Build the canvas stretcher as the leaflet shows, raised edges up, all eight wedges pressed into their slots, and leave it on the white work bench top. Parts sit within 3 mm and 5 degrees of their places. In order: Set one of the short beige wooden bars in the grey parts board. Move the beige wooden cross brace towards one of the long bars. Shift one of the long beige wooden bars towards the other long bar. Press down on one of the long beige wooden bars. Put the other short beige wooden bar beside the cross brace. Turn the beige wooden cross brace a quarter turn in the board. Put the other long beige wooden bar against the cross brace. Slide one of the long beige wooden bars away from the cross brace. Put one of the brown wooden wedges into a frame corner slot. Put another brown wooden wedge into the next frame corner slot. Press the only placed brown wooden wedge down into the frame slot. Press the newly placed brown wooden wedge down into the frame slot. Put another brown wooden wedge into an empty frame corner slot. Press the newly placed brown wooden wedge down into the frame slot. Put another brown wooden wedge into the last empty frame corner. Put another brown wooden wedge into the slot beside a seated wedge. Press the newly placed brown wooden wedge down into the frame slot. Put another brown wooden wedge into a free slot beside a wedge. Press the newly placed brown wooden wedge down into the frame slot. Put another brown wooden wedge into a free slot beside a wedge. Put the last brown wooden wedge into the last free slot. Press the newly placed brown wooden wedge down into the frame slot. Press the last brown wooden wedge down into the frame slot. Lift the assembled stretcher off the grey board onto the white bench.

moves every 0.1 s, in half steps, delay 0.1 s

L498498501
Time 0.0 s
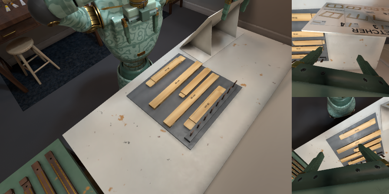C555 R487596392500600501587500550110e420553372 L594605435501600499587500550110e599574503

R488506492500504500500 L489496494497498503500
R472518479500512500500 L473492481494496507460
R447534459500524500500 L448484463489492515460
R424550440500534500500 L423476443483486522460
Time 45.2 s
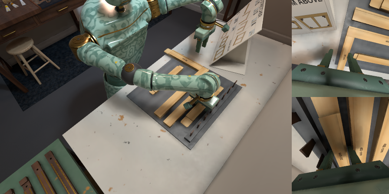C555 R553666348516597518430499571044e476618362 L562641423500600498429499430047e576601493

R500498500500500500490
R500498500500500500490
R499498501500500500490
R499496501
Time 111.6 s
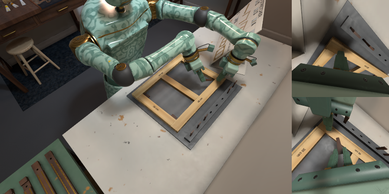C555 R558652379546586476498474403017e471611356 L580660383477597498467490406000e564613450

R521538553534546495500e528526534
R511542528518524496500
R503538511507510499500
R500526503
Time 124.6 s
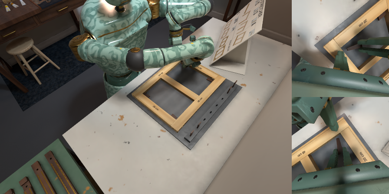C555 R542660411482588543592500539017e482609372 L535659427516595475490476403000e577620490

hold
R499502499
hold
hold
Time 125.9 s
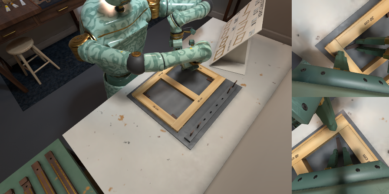C555 R542666413483588544593500537017e482612371 L535662428512597478490479403000e577623492

R499494504
R497494506
R494496506
R494498506
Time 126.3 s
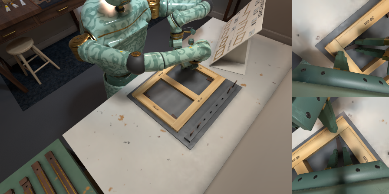C555 R541665414483588543593500537017e482612371 L535662428512597478490479403000e577623492

R493498507
R493498510
R496498510
hold
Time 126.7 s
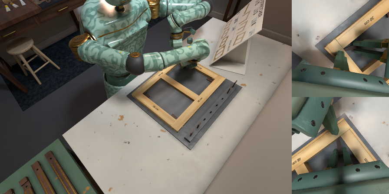C555 R540665415483588543593500537017e481612370 L535662428512597478490479403000e577623492

R499500504
hold
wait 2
R500498500500500500510 L499496501
R500498500500500500505 L499486501
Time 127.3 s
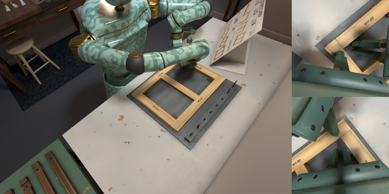C555 R540665416483588544593500537017e481612370 L535662428512597478490479403000e577623492

R499490499 L499484501500500500500
R497482500
R497474500
R499470499
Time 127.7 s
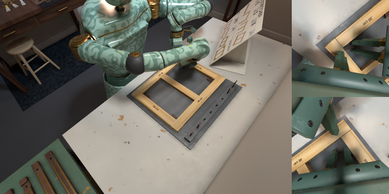C555 R540663416483588544593500537022e481611370 L535660428511597478490479403000e577622491

R500464494499500499500
R497460486497498497500 L499498499500498500500
R495458455490494490500 L497498494501486504500
R494460422480492483518 L493496487504470510540
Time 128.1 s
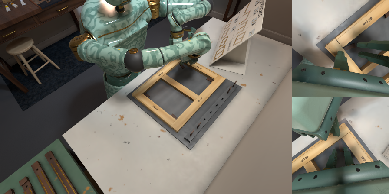C555 R539656414483589542593499538022e480606369 L535660428511597478491479403000e577622491

R493468392475488477500 L489496477508446514540
R491474380471486476500 L485496470513428519540
R488478371468484476500 L483498466513418518540
R488478371468484476500 L485502467514418517538
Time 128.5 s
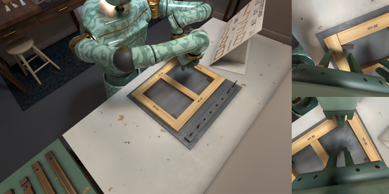C555 R538650394495596526589493545024e472597361 L533659424507599487527486405049e576623482

R490484370465484476500 L486504474511434511500
R490490370463484477500 L490502482508456506500
R490496370463484480500 L494500491504478501500
R490498370463484480500
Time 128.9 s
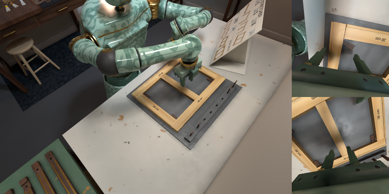C555 R535647367510599503581490557040e460591351 L531660418501600498569497427087e574626472

R491500371463484480500 L500500500500500500500
R493500375465486481500
R502504388470488487500
R515510410477492491500
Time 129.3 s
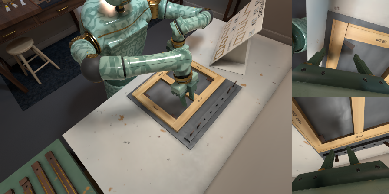C555 R533647340525595480573495568040e449591344 L530660418501600498571498430087e574626472

R522514439
R522512468494500497500
R514506489
hold
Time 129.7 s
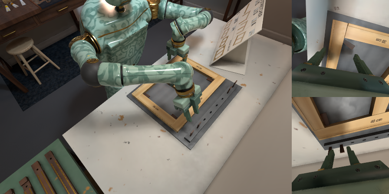C555 R537649326529591471570500571040e449594343 L530660418501600498571498430087e574626472

hold
hold
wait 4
R500498503
hold
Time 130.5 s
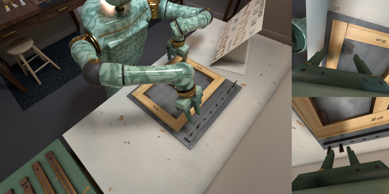C555 R538650326530591471571500571040e450595343 L530660418501600498571498430087e574626472

hold
hold
R501502499492500491500 L501508504
R506508494482500481500e475514483 L503518506
R510514487468500464500 L501524504500500503500
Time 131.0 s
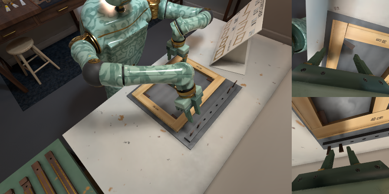C555 R538650326531590469571500571040e449595343 L531661418501600498571498430087e574627472

R514518486458498454500 L501526501
R514518489458498454500 L500524500500500500500
R516518493465498461500 L499518501
R513514493478498474500 L500510506
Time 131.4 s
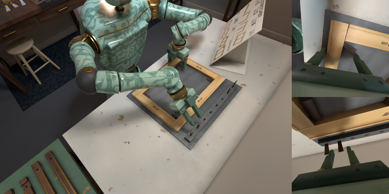C555 R540654323553567448571499571040e443600339 L531666418500600499571499430087e574630474

R509508494490498487500 L501502510
R504502496 L507500516
R501500499499500499460 L511498520
L514498520
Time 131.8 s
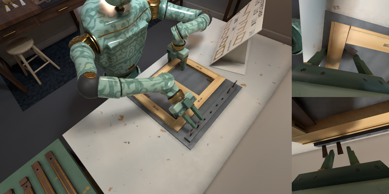C555 R542656321561554442570498571040e443604338 L532667420500600498571499430088e574631476

L515498519
R499498501 L515498519
R499496501 L514498517
R499488501 L510498510
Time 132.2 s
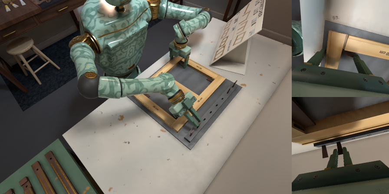C555 R542656321561554442570498571017e443604338 L535667424500600498571499430087e575631481

R499476504 L507498501500500500494
R497464514508502500500 L503498497
R495460532521506499500 L500498500500500500482
R491468568542512500500 L499496501
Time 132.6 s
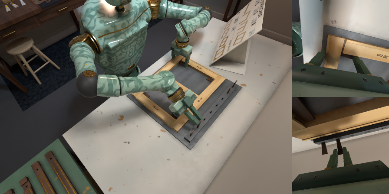C555 R542652322561555443570497571017e442602338 L537667425500600498571499430082e576630483

R486482600559518501500 L499496501
R483490620569524505500
R483494629575528508500
R482494630575530511500
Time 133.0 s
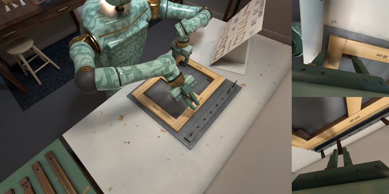C555 R540647340555573460578473556017e443598339 L537667425500600498571499430074e576630483

R483494623568530512500
R486494597554524512500
R489496569538518510500
R494498534520510506500
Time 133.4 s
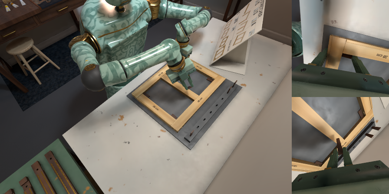C555 R537646365544589488589460523017e448598341 L537667425500600498571498430074e576630483

hold
hold
R499500501
hold
L499498501500502500510
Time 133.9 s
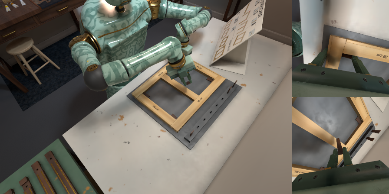C555 R537646369541591494590460516016e450599342 L537667425500600498571499430074e576630483

L499498501500502500509
hold
hold
L500498500
L499480501
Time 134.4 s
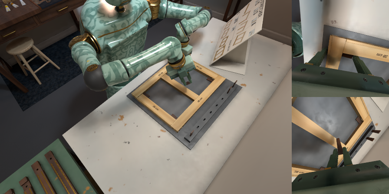C555 R537646369541591494590460516016e450599342 L537666425500600498571499429083e576630483

L499458501
R496504521511506503500 L499454501500504500500
R491512548525514509500 L500464500497512500500
R486524586544524519500 L507476501496534499500
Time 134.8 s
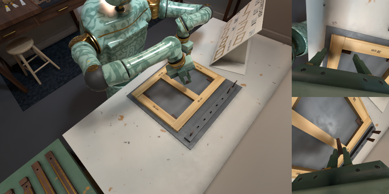C555 R536646372539592498591461511017e450600342 L537659425500600498569498428083e576626482

R482530621559534526500 L511482503492558497460
R479534638565538532500 L513488504489576494460
R479534636563538536500 L514494506487584490460
R483538606549528530500 L516498504487588487460
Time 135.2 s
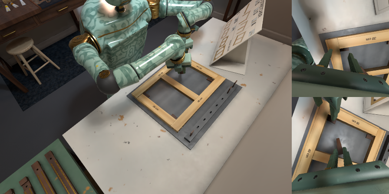C555 R533653396525593528595482476017e457609344 L539656425502600491531491405043e577622486

R489546569531518520500 L514500506487590487460
R494544534517510509500 L516498504489590486487
R496536513507504504500 L516498504489588483500
R499520501 L513502504490580482500
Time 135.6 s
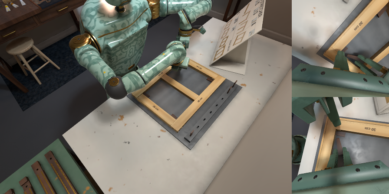C555 R531662408517588544593501463016e462621347 L542656426504598481467483407000e577619495

L511510506492570483500
L508514503494546489500
L503516503497522494500
L499512501499508496500
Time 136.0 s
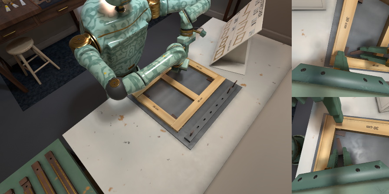C555 R531663408517588544593501463016e462623347 L545658427505597474430485430000e577619502

hold
hold
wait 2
R500508500500502500500 L501508499
R501516501500504500500 L501516499
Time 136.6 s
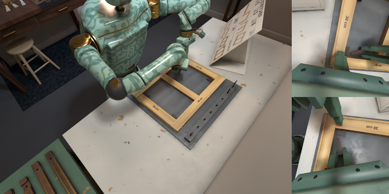C555 R531663408517588544593501463016e462623347 L544660427505596474429485432000e577620502

R503514503 L501516499
R503506503 L500512500
R501502504
R503500506 L499508501500500500500
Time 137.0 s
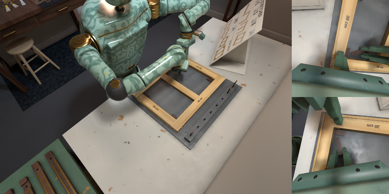C555 R532666409518588544592501461016e462624347 L545662426506596474429485432000e577621503

R503492503
R503482503
R507484513
R514492526
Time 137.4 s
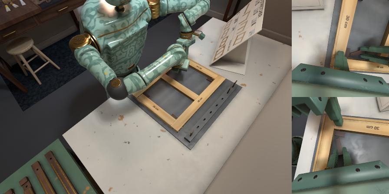C555 R532665409517588544592501461016e462623348 L545662426506596473429485432000e577621503

R515498527
R513498519
R511498511
R510498510
